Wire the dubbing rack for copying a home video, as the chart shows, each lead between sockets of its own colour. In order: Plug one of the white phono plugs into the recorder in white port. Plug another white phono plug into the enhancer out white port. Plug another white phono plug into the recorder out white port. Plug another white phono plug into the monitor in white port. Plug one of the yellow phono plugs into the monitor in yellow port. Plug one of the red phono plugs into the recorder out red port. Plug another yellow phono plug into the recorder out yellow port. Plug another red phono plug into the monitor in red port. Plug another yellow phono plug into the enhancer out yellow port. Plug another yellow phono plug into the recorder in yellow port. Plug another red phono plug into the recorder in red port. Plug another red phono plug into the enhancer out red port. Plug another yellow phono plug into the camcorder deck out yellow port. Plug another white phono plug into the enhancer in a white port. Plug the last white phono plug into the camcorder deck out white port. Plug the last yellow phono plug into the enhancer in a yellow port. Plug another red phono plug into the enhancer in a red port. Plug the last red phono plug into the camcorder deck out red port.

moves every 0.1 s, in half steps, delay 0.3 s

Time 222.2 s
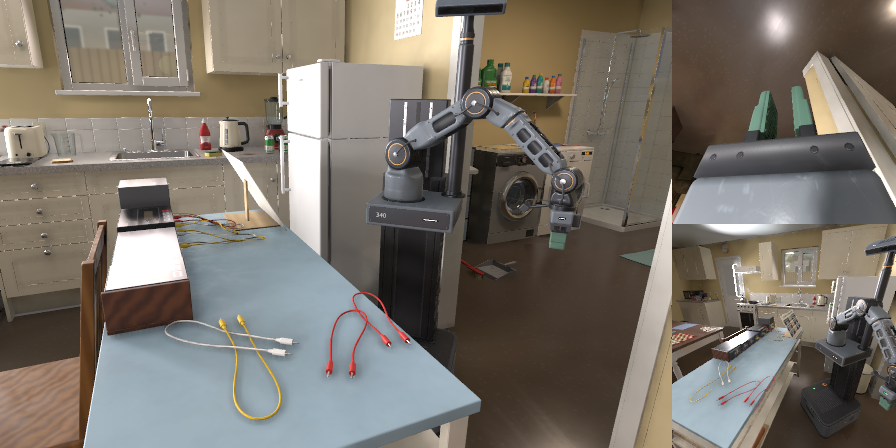C516 R664601540500600500540500592021e611500582

B548502539
B540502533
R498500500 B530501526
B520501515
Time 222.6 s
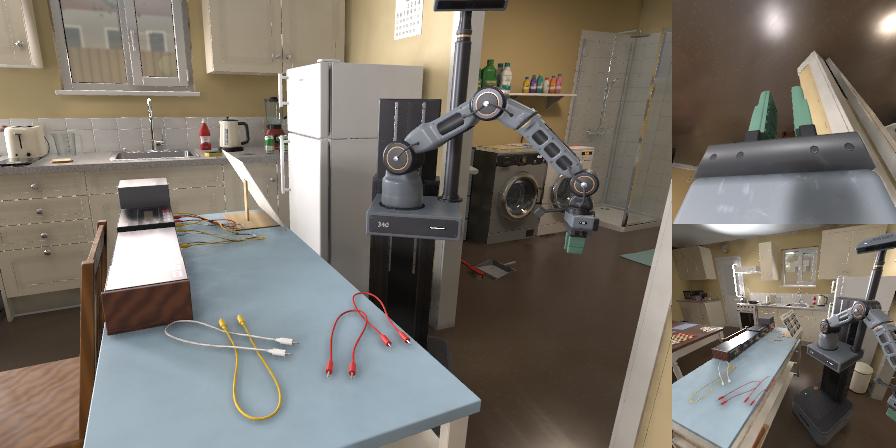C516 R671601532500600500527500596021e612500566

R498498500 B510501507
B503501498
B502501489
R500500500 B504501479
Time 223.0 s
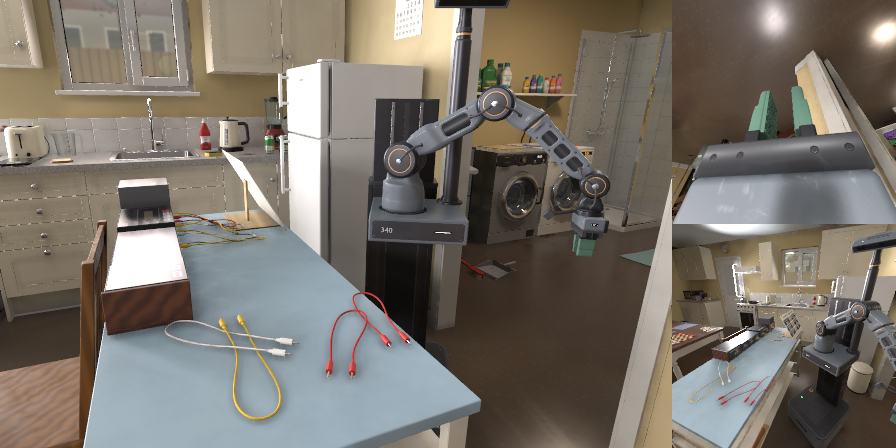C516 R674601529500600500521500598021e613500559

R500502496 B507501469
B509500459
R498500498 B511500451
B513500443
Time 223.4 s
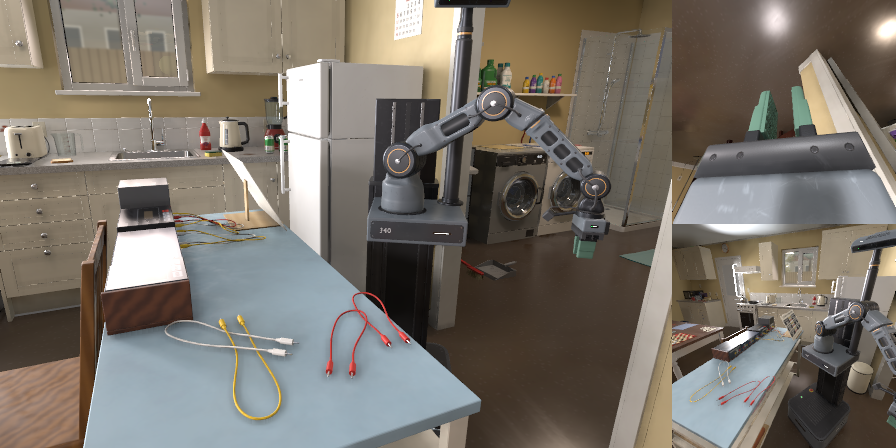C516 R669601521500600500526500596021e610500555

R498498498 B515500436
B516500429
B518499423
B519499418
